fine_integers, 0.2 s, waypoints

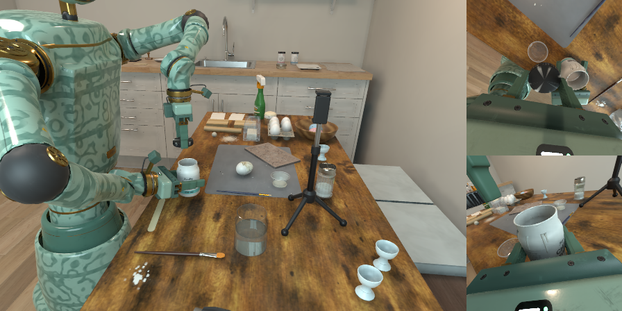R 447 -91 67, 76 62 -17, 63 -77 1, 61. L 400 -29 157, 0 0 -100, 43 -90 0, 58. Camera 625 -832 482, -8 91 -41, 100 10 2
44745,-9090,6682,-19933,-7177,-16899,6110,39999,-2942,15741,30632,6841,4,5802

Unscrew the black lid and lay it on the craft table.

45164,-7339,7569,-19870,-7559,-16987,5107,39475,450,15005,30629,6849,-21,4805
